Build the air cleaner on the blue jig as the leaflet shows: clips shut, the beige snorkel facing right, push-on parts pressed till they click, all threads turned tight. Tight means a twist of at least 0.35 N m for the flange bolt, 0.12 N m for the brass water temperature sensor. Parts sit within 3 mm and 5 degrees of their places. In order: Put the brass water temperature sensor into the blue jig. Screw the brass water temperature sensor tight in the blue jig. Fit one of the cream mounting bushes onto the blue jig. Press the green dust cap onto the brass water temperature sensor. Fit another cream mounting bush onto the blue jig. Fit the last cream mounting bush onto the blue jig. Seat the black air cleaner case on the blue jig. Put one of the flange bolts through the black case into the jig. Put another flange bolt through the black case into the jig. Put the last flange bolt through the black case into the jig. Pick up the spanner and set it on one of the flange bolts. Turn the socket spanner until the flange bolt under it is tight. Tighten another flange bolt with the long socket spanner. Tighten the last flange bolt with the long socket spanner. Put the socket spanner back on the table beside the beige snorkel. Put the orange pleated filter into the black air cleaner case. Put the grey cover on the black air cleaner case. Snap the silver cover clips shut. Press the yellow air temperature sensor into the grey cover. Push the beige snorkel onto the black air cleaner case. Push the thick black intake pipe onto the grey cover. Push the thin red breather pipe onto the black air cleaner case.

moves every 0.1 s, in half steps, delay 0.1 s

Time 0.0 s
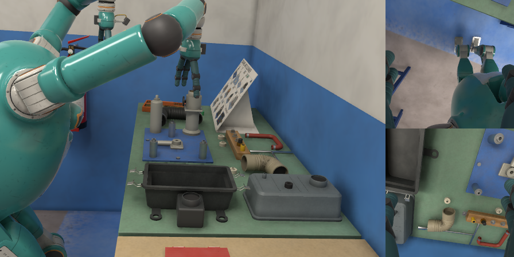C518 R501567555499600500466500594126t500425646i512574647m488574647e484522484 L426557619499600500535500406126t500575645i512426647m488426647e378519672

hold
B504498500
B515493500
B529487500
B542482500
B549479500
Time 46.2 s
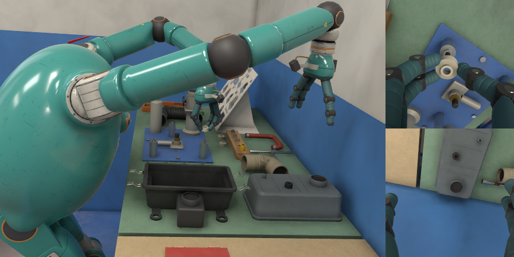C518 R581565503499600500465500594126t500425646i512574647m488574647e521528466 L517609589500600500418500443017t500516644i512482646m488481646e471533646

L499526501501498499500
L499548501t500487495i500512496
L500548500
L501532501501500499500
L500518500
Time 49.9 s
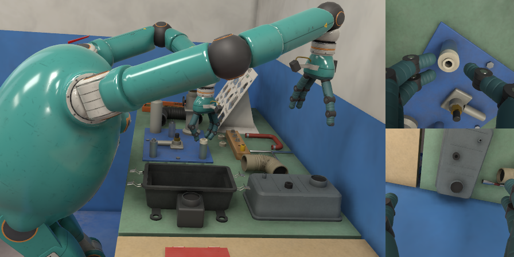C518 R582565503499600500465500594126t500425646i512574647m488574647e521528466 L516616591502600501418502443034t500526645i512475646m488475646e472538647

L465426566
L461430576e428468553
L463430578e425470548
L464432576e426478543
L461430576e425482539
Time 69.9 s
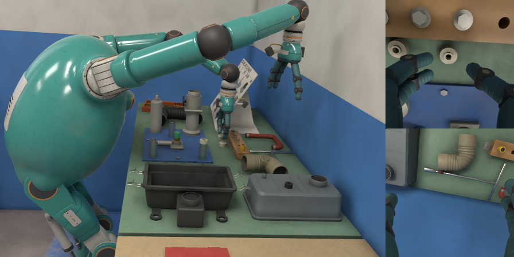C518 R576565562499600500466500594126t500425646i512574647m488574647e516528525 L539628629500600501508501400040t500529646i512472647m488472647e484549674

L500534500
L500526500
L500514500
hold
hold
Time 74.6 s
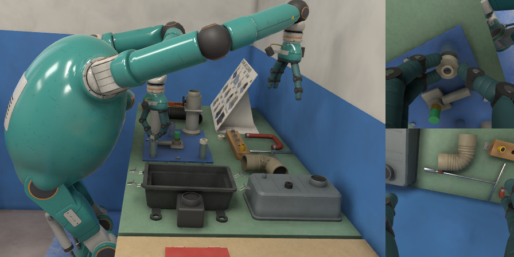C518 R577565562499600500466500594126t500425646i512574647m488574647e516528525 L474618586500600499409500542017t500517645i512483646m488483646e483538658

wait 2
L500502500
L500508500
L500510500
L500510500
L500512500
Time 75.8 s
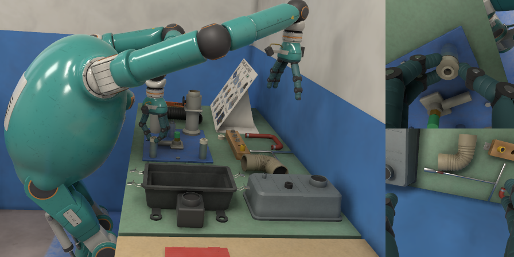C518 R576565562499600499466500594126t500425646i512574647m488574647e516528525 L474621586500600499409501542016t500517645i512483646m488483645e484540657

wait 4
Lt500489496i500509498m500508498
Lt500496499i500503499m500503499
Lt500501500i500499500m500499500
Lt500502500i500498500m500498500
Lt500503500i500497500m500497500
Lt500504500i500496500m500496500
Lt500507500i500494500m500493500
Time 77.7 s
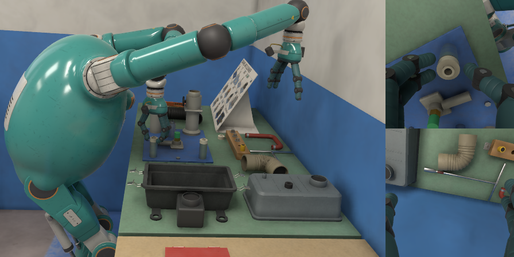C518 R576565562499600500466500594126t500425646i512574647m488574647e516528525 L474621586500600499409500542034t500526645i512475646m488475647e484540657

L558462558499446501500t500503500
L576492574499430501500
L585506582501422501500e489500570
L586506584501420501500e486498564
L585504582501422501500e486500556
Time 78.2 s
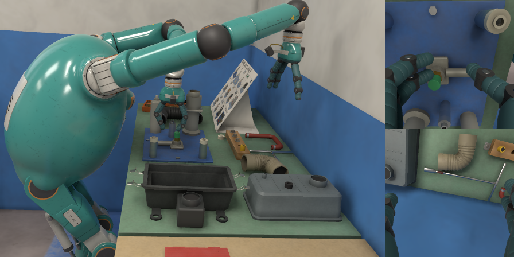C518 R577565562499600500466500594126t500425646i512574647m488574647e516528525 L490614602500600499400500490040t500529646i512472646m488472647e481536674

L586506584501422501500e486502550
L586504581500422500500
L585506582501422499500
L586506584501420499500
L584504580500422500500
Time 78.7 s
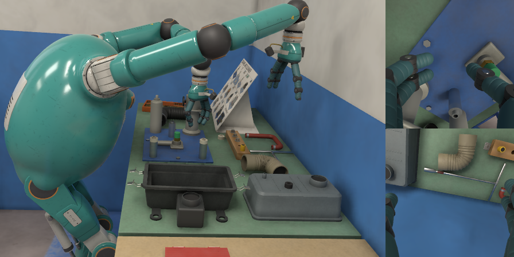C518 R576565562499600500466500594126t500425646i512574647m488574647e516528525 L513616625499600499434499425040t500529646i512472646m488472647e478538687

L585506582501422501500
L582510580503426500500
L567524566501438499500e507518496
L551536551501452499500
L528526526501474499500
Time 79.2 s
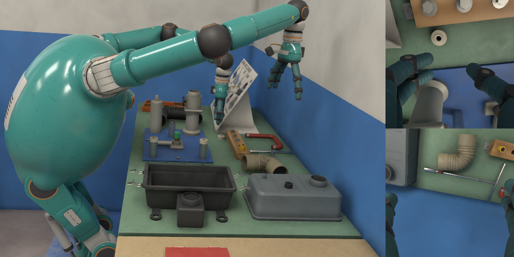C518 R577565562499600499466500594126t500425646i512574647m488574647e516528525 L535619646498600500497500400040t500529646i512472646m488472647e478542690

L509510505
hold
L500500500
L500504500
L500528497
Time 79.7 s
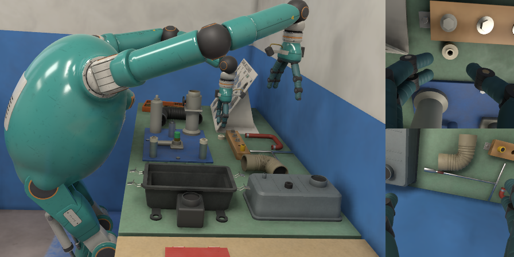C518 R576565562499600500466500594126t500425646i512574647m488574647e516528525 L538623649499600500509500400040t500529646i512472646m488472647e479545689

L498554493
L500556494
L500548497
L500534500500502497500
L500526500
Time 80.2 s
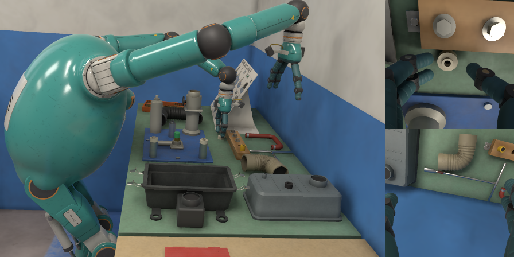C518 R577565562499600499466500594126t500425646i512574647m488574647e516528525 L538634648499600501509501400040t500529646i512472646m488472647e480551688

L500512500500500500500
L500504500
hold
L500502500
Lt500496500i500504500m500504500
Lt500495500m500505500
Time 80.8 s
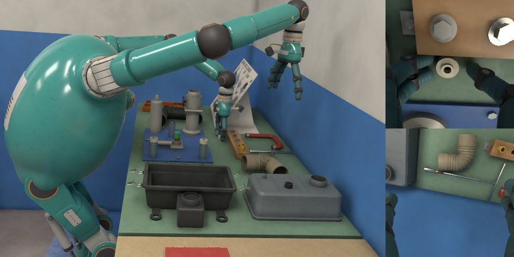C518 R576565562499600500466500594126t500425646i512574647m488574647e516528525 L538637649499600501508501400040t500529646i512472646m488472647e481553688

Lt500495500i500504500
Lt500495500i500504500m500505500
Lt500495500i500504500m500505500
Lt500495500i500504500m500505500
Lt500495500i500504500m500505500
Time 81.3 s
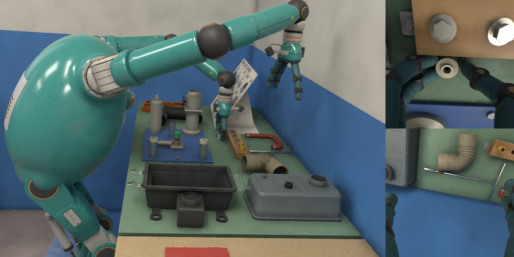C518 R576565562499600500466500594126t500425646i512574647m488574647e516528525 L538637648500600500508500400026t500522646i512479646m488479647e481553688

Lt500495500i500504500m500505500
Lt500499500i500504500m500505500
Lt500497499i500501500m500502500
Lt500490496i500505498m500506497
Lt500484494i500509497m500510496
Lt500483493i500511496m500512496
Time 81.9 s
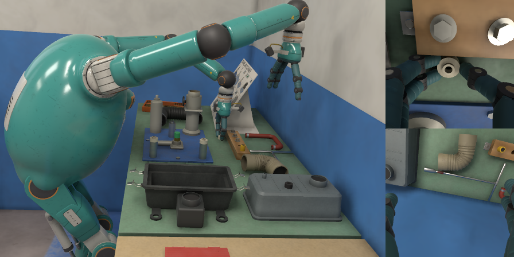C518 R576565562499600500466500594126t500425646i512574647m488574647e516528525 L538637648500600500508500400021t500520646i512481647m488482647e481553688

Li500512496m500512496
hold
hold
L499458499
L496412499
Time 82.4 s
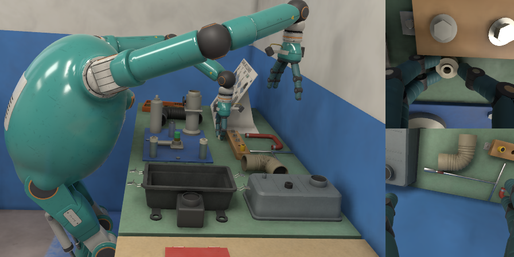C518 R576565562499600500466500594126t500425646i512574647m488574647e516528525 L538637649500600501508501400017t500517645i512482646m488483646e481553688

L492384500
L486384498e480432509
L486378498e480430503
L486380498e480438501
L486378498e479440496
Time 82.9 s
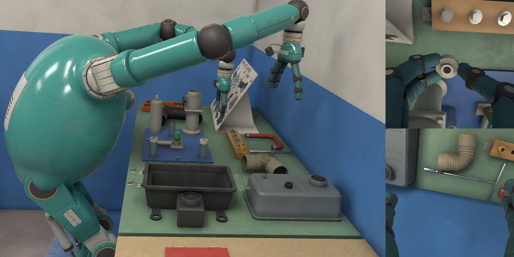C518 R576565562499600499466500594126t500425646i512574647m488574647e516528525 L536609648500600501508501400017t500517645i512482646m488483646e476537691

L481382496
L464396494
L446410490
L416444484
L392474481e450462541
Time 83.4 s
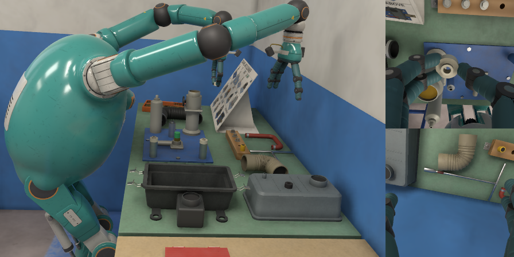C518 R577565562499600500466500594126t500425646i512574647m488574647e516528525 L528579647500600500508500400017t500517645i512482646m488483646e469522692

L382496479e447466541
L385512479
L399540482
L416566484
L443594490t500486495i500513495
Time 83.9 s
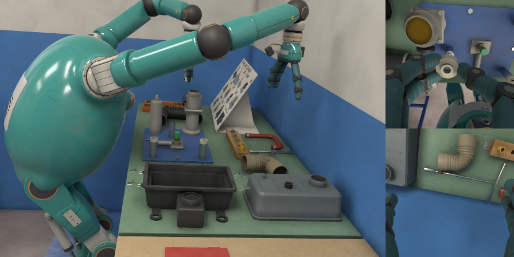C518 R576565562499600500466500594126t500425646i512574647m488574647e516528525 L498579641500600501508501400017t500517645i512482646m488483646e457514702

L464610494e519530507
L477612495
L484598496
L490560499
hold
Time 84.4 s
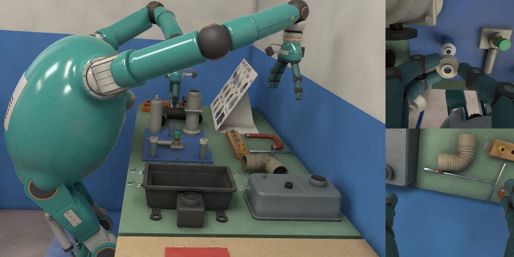C518 R577565562499600500466500594126t500425646i512574647m488574647e516528525 L488604639499600500508501400017t500517645i512482646m488483646e461523704

L500502500
hold
L500504500
L500522500
L500542500501500499500
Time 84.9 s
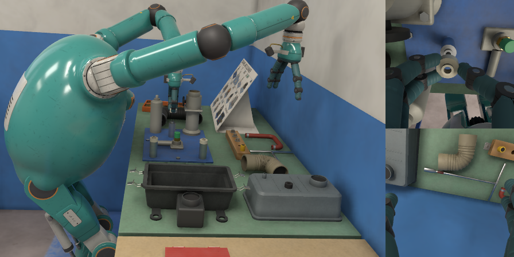C518 R576565562499600500466500594126t500425646i512574647m488574647e516528525 L487609639499600500508500400017t500517645i512482646m488484646e462524704

L500542500
L499530499e510508493
L500516500
L500504500
hold
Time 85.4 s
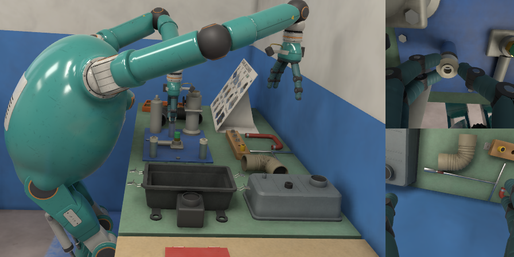C518 R577565562499600500466500594126t500425646i512574647m488574647e516528525 L487618639500600501508501400017t500517645i512482646m488484646e465528703

hold
hold
L500504500
L500510500
L500512500
L500510500
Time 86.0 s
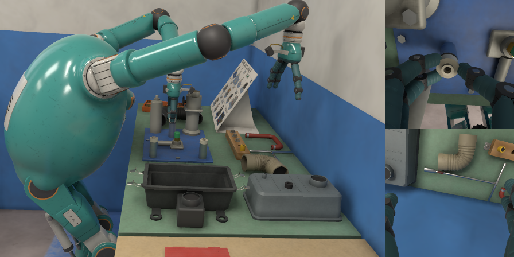C518 R576565562499600500466500594126t500425646i512574647m488574647e516528525 L487619639500600501508501400017t500517645i512482646m488484646e466529703

L500510500
L500512500
L500512500
L500514500
L500500500
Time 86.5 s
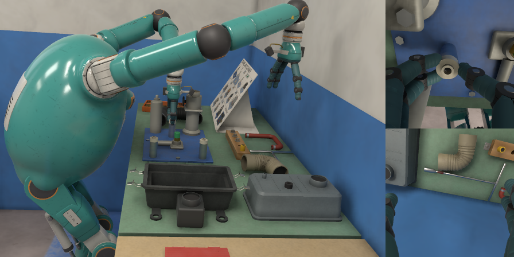C518 R576565562499600500466500594126t500425646i512574647m488574647e516528525 L487621639500600501508501400017t500517645i512483645m488484646e466530703

hold
hold
hold
hold
hold
Lt500489496i500508498m500508498
